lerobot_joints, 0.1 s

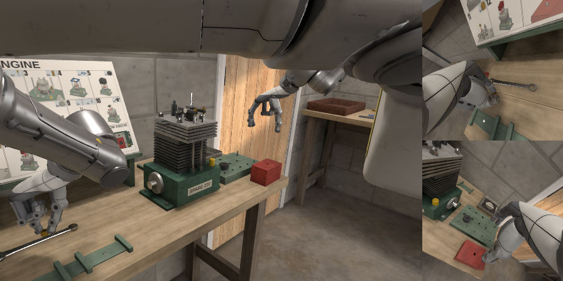R joints 89 86 -118 139 26 -53 101, 531 -296 203, 0 0 -100, 100 -1 0, 83, tips 10 1 134, 26 101 136, 7 100 135, -11 44 71. L joints 65 69 -101 115 33 -73 128, 607 374 67, 0 0 -100, -71 -70 0, 0, tips 17 -40 134, 17 -64 136, 7 -49 68, -11 -46 60. Torso joints 691. Base. Camera 42 512 422, 64 -71 -29, -73 -68 6
{"right_j1.pos": 89.3, "right_j2.pos": 85.7, "right_j3.pos": -118.4, "right_j4.pos": 139.4, "right_j5.pos": 26.2, "right_j6.pos": -52.7, "right_j7.pos": 100.8, "right_grip.pos": 80, "right_thumb_x.pos": 10.5, "right_thumb_y.pos": 1.0, "right_thumb_z.pos": 134.0, "right_index_x.pos": 26.0, "right_index_y.pos": 100.6, "right_index_z.pos": 135.7, "right_middle_x.pos": 6.9, "right_middle_y.pos": 100.2, "right_middle_z.pos": 135.4, "right_ring_x.pos": -10.7, "right_ring_y.pos": 43.5, "right_ring_z.pos": 71.1, "left_j1.pos": 65.5, "left_j2.pos": 68.7, "left_j3.pos": -101.0, "left_j4.pos": 114.8, "left_j5.pos": 33.0, "left_j6.pos": -72.8, "left_j7.pos": 127.7, "left_grip.pos": 0, "left_thumb_x.pos": 16.8, "left_thumb_y.pos": -39.8, "left_thumb_z.pos": 134.1, "left_index_x.pos": 16.7, "left_index_y.pos": -63.9, "left_index_z.pos": 136.5, "left_middle_x.pos": 7.2, "left_middle_y.pos": -48.5, "left_middle_z.pos": 68.3, "left_ring_x.pos": -10.7, "left_ring_y.pos": -46.0, "left_ring_z.pos": 60.5, "t1.pos": 690.8, "forward.pos": 0.0, "left.pos": 0.0, "turn_left.pos": 0.0}

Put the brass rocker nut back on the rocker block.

{"right_j1.pos": 89.3, "right_j2.pos": 85.7, "right_j3.pos": -118.4, "right_j4.pos": 139.3, "right_j5.pos": 26.1, "right_j6.pos": -52.7, "right_j7.pos": 100.8, "right_grip.pos": 80, "right_thumb_x.pos": 10.9, "right_thumb_y.pos": 1.9, "right_thumb_z.pos": 134.0, "right_index_x.pos": 25.9, "right_index_y.pos": 100.1, "right_index_z.pos": 135.7, "right_middle_x.pos": 6.9, "right_middle_y.pos": 100.2, "right_middle_z.pos": 135.4, "right_ring_x.pos": -10.7, "right_ring_y.pos": 43.8, "right_ring_z.pos": 70.6, "left_j1.pos": 67.9, "left_j2.pos": 70.0, "left_j3.pos": -99.7, "left_j4.pos": 118.3, "left_j5.pos": 35.6, "left_j6.pos": -75.2, "left_j7.pos": 126.0, "left_grip.pos": 0, "left_thumb_x.pos": 17.8, "left_thumb_y.pos": -51.9, "left_thumb_z.pos": 130.4, "left_index_x.pos": 18.7, "left_index_y.pos": -50.4, "left_index_z.pos": 132.1, "left_middle_x.pos": 7.1, "left_middle_y.pos": -48.5, "left_middle_z.pos": 68.1, "left_ring_x.pos": -10.7, "left_ring_y.pos": -46.0, "left_ring_z.pos": 60.4, "t1.pos": 690.7, "forward.pos": -0.1, "left.pos": -0.1, "turn_left.pos": 0.0}
